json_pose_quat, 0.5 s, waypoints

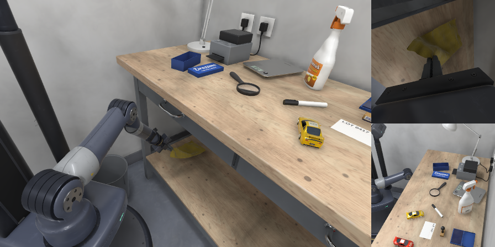R 170 667 333, 43 46 -78, 53 57 63, 3. Camera 466 -232 1224, -18 79 -59, 97 25 4
{"arm": {"position": [0.170, 0.667, 0.333], "rotation": [0.120, 0.344, 0.877, 0.312], "gripper": 0.003}}

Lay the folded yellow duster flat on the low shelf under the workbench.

{"arm": {"position": [0.138, 0.632, 0.288], "rotation": [0.046, 0.363, 0.923, 0.118], "gripper": 0.001}}
